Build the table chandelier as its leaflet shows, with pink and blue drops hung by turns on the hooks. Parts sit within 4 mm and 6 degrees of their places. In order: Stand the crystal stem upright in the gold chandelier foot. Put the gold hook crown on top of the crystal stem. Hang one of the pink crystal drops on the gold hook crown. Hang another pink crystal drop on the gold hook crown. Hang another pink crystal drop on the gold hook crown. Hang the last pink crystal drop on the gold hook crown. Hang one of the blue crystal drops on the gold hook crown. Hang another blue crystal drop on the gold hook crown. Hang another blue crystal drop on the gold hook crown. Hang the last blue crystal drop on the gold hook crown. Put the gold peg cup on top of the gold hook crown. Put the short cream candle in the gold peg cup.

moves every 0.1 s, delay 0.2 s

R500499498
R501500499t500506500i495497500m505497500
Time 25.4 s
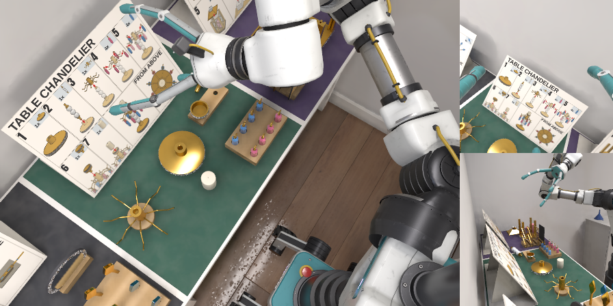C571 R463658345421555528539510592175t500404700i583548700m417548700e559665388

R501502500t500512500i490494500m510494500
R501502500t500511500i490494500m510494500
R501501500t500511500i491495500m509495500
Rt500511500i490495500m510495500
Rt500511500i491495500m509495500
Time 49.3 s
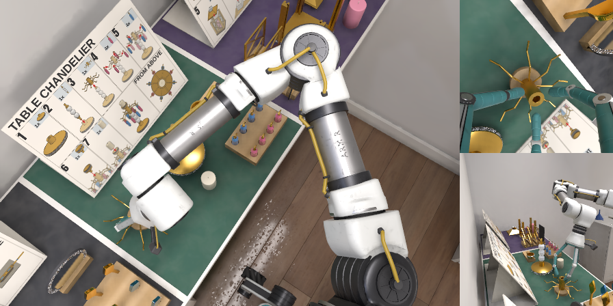C571 R444751300462591514415459532041t500473699i524514700m477513700e534660347

R501504499t500504500i495498500m504497500
Rt500504500i496498500m505497500
Rt500504500i496497500m505497500
Rt500504501i500500499m500500499
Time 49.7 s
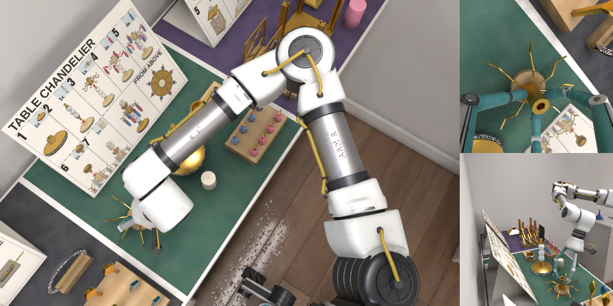C571 R444754300462591514415459532029t500479699i518511700m483510700e533661348

R500499498t500499500i498499499m502499499
Rt500506498i489494497m512493496
Rt500513495i480489493m521488492
R500496499t500519493i475486490m526485489
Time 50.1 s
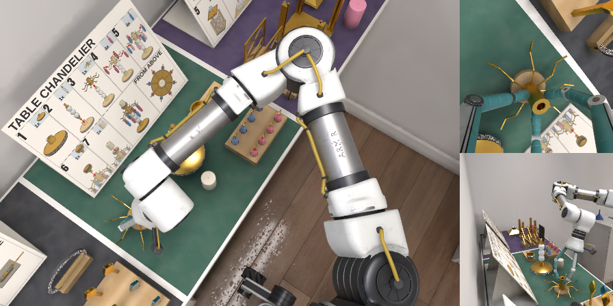C571 R444754300462591514415459532025t500481699i517510699m484509700e533661348

R500490499m526486489e506504502
R500483499e507502501
R501477499e509496500
R501472498e509489499
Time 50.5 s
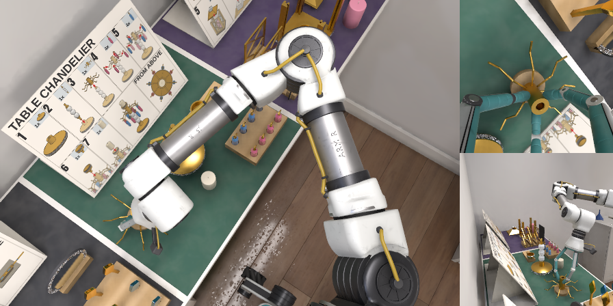C571 R444752300462591514415459532022t500483698i516509699m485509699e534661348

R500468498e509486499
R500468498e508484498
R500469499501500500500e507482498
R500470499e507481499
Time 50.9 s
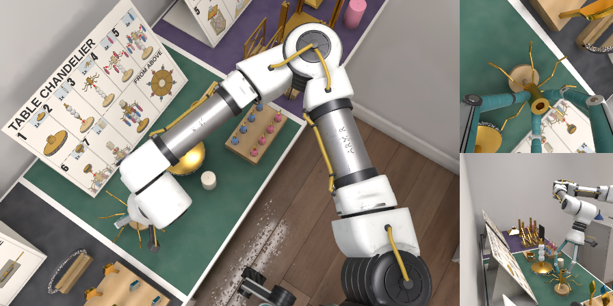C571 R444742300462591514415459532022t500483698i516509699m485509699e536656347

R500472498i475488490e506481499
R500473498e506481499
R500473498e506480499
R500471499e507480500
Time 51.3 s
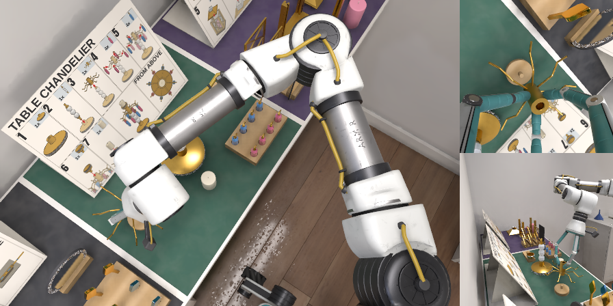C571 R444732300462591515415459532022t500483698i516509699m485509699e538649346

R501471499500500500500e506479499
R501472499e506479499
R501472498e506479501
R500472498e505481500
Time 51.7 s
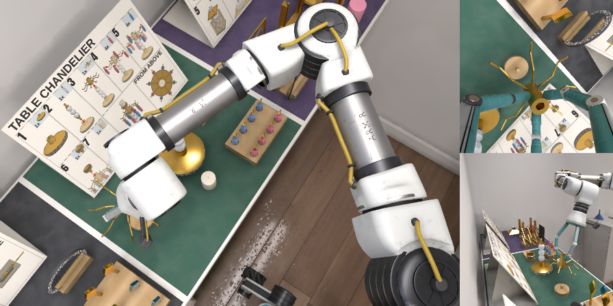C571 R444722300462591515415459532022t500483698i516509699m485509699e539641346

R500474498e504481501
R500474498e504482501
R500475499e504482501
R501475499e505484501
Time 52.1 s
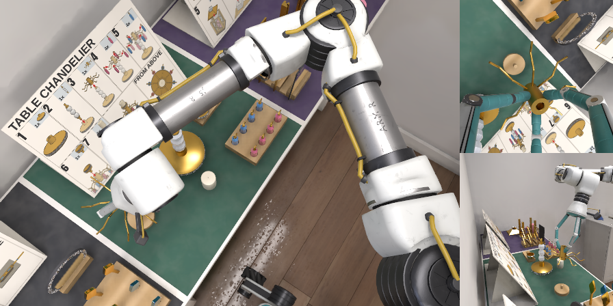C571 R444713300462591515415459532022t500483698i516509699m485509699e539634345

R501480499e504487501
R500484498e504491501
R500484498e504491501
R500482498e504489501
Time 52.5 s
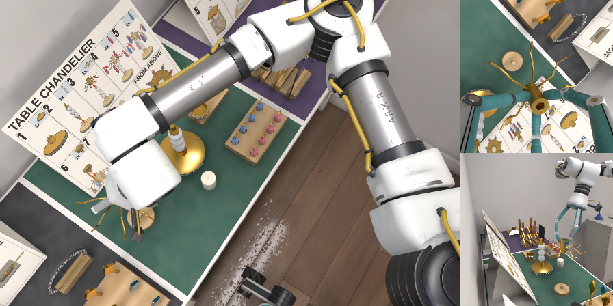C571 R444705300462591515415459532022t500483698i516509699m485509699e539628345

R501483498500500500500e504489500
R501488498e504495501
Rt500516495i474488490
Re504504501
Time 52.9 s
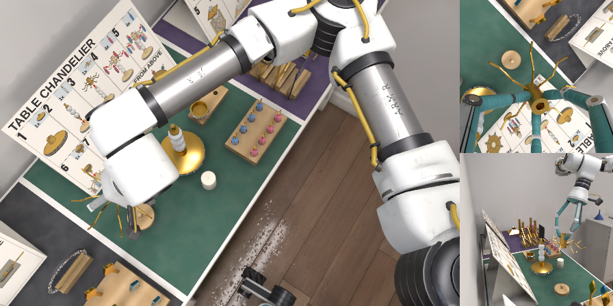C571 R444700300462591514415459532022t500483698i516509699m485509699e540625345

R500497499
hold
hold
hold
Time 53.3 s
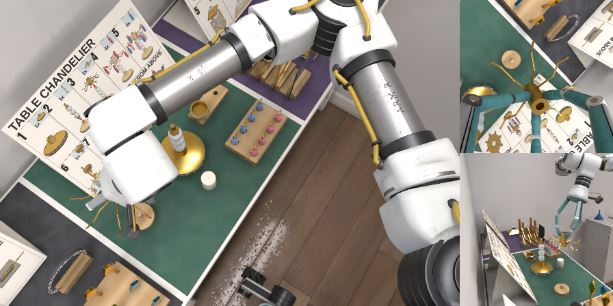C571 R444699300462591514415459532022t500483698i515509699m484508699e540626345

R507497510
R514496524500500499500
R524495541499500498500
R530496553499500497500
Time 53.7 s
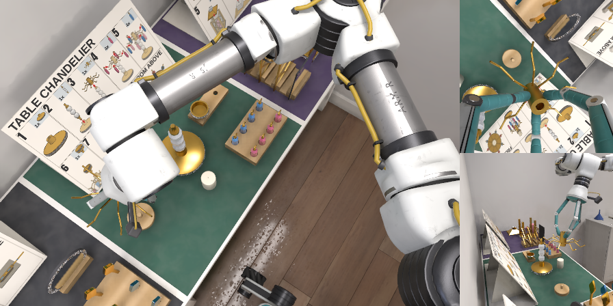C571 R447699306463592514414460532022t500483698i515509699m484508699e544625346

R534498560498500495500
R534499561498500495500m526487489
R533503560498500495500
R531507556499500496500
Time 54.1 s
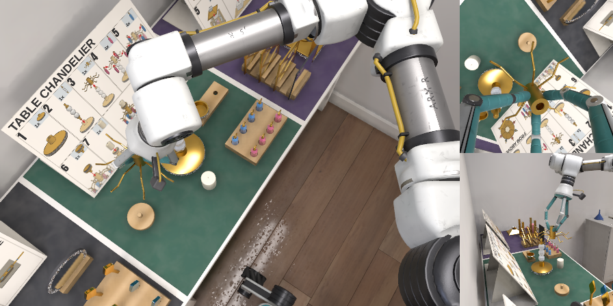C571 R459699327467594512412465533022t500483698i515510699m485508699e563625349

R525513544500500497500e533501498
R518516530500500498500
R510512515
hold
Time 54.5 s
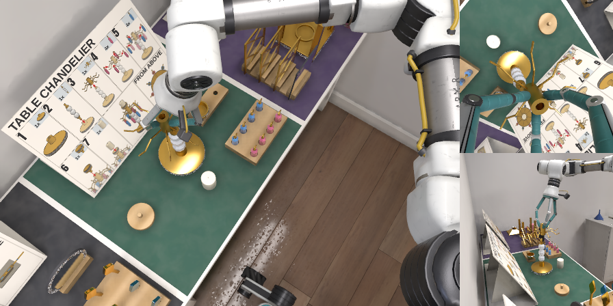C571 R468704343471595510411469533022t500483698i515509699m485509699e575626348

hold
hold
R500499498
R500501498i475487489m527488489
R500503498500500501500
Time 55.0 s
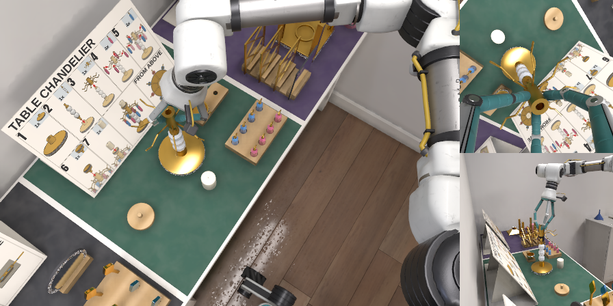C571 R468705344471595511411469533022t500483698i515510699m485509699e576626348

R501505498
R501505498500500502500
R501505498
R501505498
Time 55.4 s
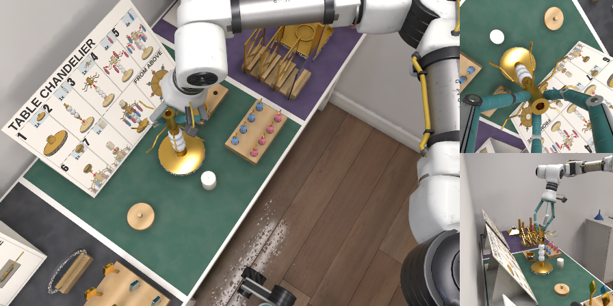C571 R468707343470595510411468533022t500483698i516509699m485509699e577627348

R500505498
R500505498
R500505498
R501505498
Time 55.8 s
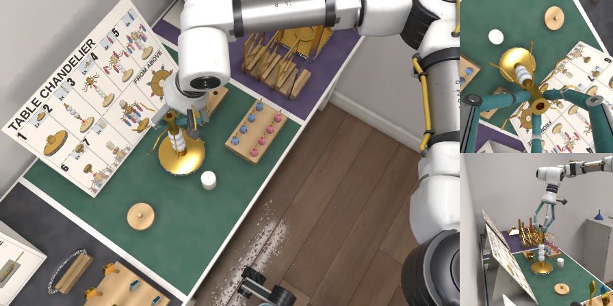C571 R468709343469595510412467533022t500483698i516509699m485509699e577628348

R501505498
R500505498
R500505498
R500505499t500514496i473489489m527486489
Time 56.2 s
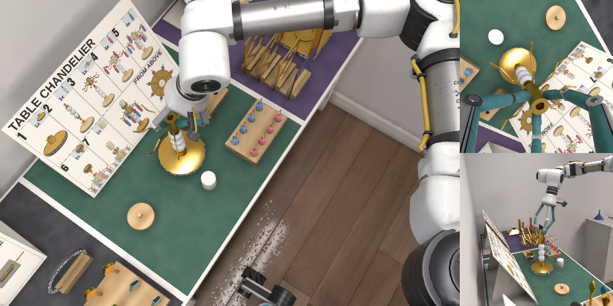C571 R468712343469595510412468533022t500484698i516509699m485509699e577628348

R500505499
R500506499
R500505498
R500504498
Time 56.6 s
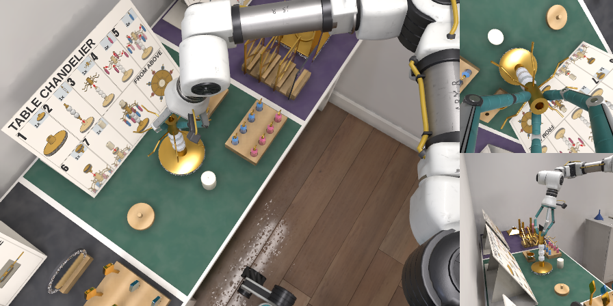C571 R468714343469595510412468533022t500484698i515510699m485509700e577629348

R500498498
hold
Rm527487489
hold
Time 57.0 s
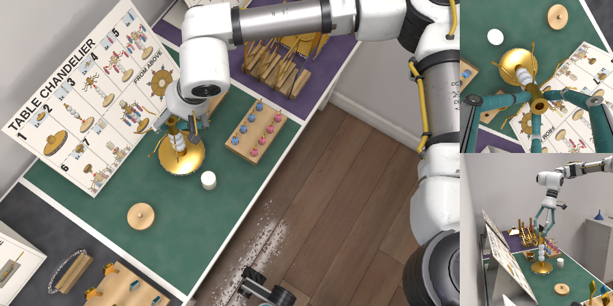C571 R468715343469595510411468533022t500484698i515510699m484509700e576629348

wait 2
Rt499513496i475488490m526488490
Rt500506498i488494496m513494496
Rt500499500i500500501m500500501
Ri501501500m499500500
Rt500499500i501501499m499501499
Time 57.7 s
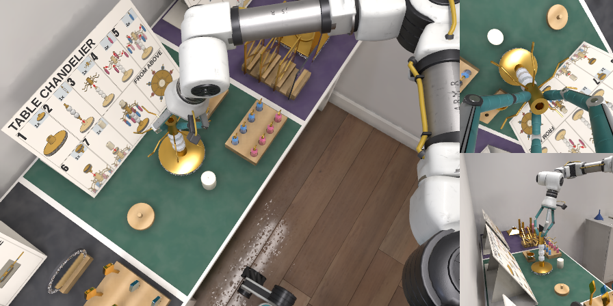C571 R468715343469595510411468533025t500483698i517510700m483510701e576629348

R501498498t500498500i501501499m499501499
Rt500497500i502501500m498501500
Rt500492501i506503500m494504500
Rm495503500
hold
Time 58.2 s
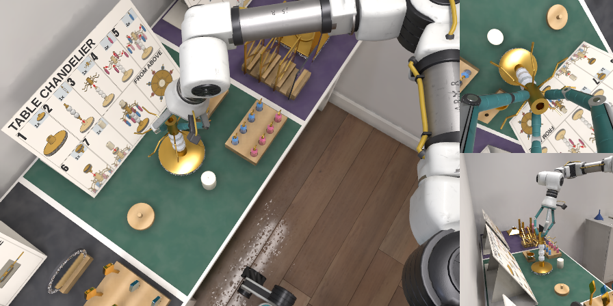C571 R468715343469595510412467533030t500480698i519512699m481511700e577629348

R500497498t500498500i501500500
R501493498
R502487497
R504481497
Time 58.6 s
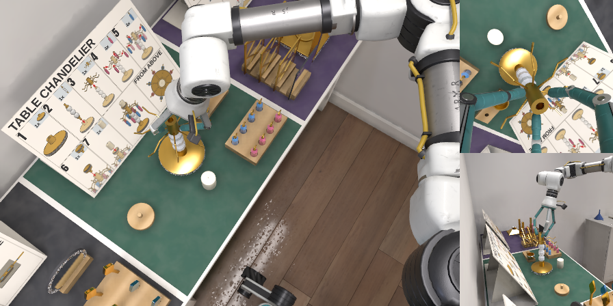C571 R468714343469595510412467533042t500473699i523514699m476514700e577629348

R508479496501500500500t500503500i497498500m505497499
R518482496502500499500i496498500
R532492497503500498500t500504501i496498500m504498500
R548508501506501496500t500500501i499499500
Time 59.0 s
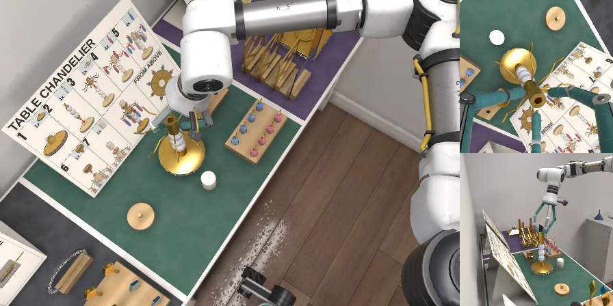C571 R471708343469594511411467533035t500475699i521512699m480511699e580627347

R559523503509502495500t500506499i492495498m509495498
R562534502512502493500t500502500i499499500m501499500
R560540499512502492500m498501501
R556545496508502491500
